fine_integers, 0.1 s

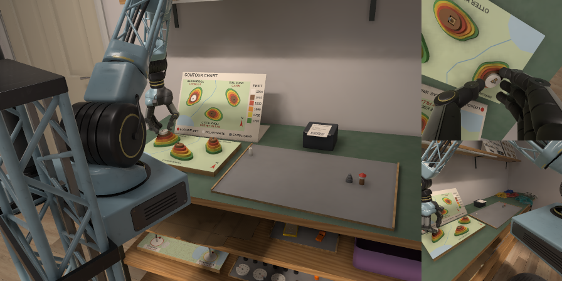R 547 528 108, 0 1 -100, -68 74 1, 31, tips 0 -26 176, 30 24 178, 0 28 178, -30 22 178. Base. Camera -219 -661 661, 59 69 -42, 73 -68 -9
54746,52834,10767,-11376,29200,198,3100,0,-2644,17580,3034,2386,17795,0,2786,17823,-3034,2200,17781,0,0,0

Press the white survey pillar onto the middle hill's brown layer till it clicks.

54948,52294,12496,-10864,29395,190,3829,0,-3188,17588,3034,3032,17771,0,3020,17807,-3034,3012,17804,17,5,-1
